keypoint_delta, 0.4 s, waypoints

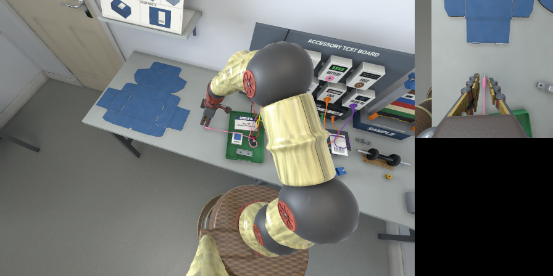R -8 824 493, -19 98 5, 26 0 97, 22. Base. Camera 907, 0 90 43, 100 0 0

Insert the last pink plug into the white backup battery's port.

R523549495499501502504501501
